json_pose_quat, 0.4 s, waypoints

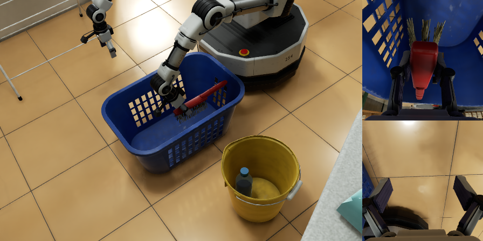R 679 -248 294, 0 0 -100, 0 -100 0, 96. L 585 251 242, -37 2 -93, 3 -100 -3, 35. Camera 1089 1188 1467, -29 -57 -77, -82 56 -11
{"right": {"position": [0.679, -0.248, 0.294], "rotation": [0.000, 1.000, 0.000, -0.001], "gripper": 0.096}, "left": {"position": [0.585, 0.251, 0.242], "rotation": [0.014, -0.981, -0.017, 0.191], "gripper": 0.035}}

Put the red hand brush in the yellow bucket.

{"right": {"rotation": [0.001, 1.000, 0.000, -0.001]}, "left": {"position": [0.577, 0.373, 0.354], "rotation": [0.011, -0.991, -0.061, 0.115], "gripper": 0.000}}
